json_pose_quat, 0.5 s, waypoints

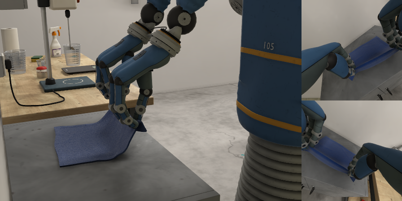R 661 -163 107, 0 0 -100, 99 -12 0, 0, tips 26 59 199, 37 84 201, 7 83 199, -22 81 194. L 690 69 107, 0 0 -100, -99 12 0, 0, tips 27 -61 199, 38 -86 201, 7 -83 199, -22 -81 194. Camera 1041 1042 457, -37 -88 -28, -92 39 -2
{"right": {"position": [0.661, -0.163, 0.107], "rotation": [0.002, 0.748, 0.663, -0.001], "gripper": 0.000, "thumb": [0.026, 0.059, 0.199], "index": [0.037, 0.084, 0.201], "middle": [0.007, 0.083, 0.199], "ring": [-0.022, 0.081, 0.194]}, "left": {"position": [0.690, 0.069, 0.107], "rotation": [0.000, 0.664, -0.748, 0.003], "gripper": 0.000, "thumb": [0.027, -0.061, 0.199], "index": [0.038, -0.086, 0.201], "middle": [0.007, -0.083, 0.199], "ring": [-0.022, -0.081, 0.194]}}

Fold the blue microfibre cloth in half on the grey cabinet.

{"right": {"position": [0.744, -0.174, 0.096], "rotation": [0.001, 0.746, 0.666, -0.002], "thumb": [0.027, 0.074, 0.195], "index": [0.037, 0.075, 0.197], "middle": [0.007, 0.081, 0.198]}, "left": {"position": [0.771, 0.059, 0.096], "rotation": [0.001, 0.668, -0.745, 0.002], "thumb": [0.028, -0.076, 0.194], "index": [0.037, -0.075, 0.197], "middle": [0.007, -0.082, 0.198]}}
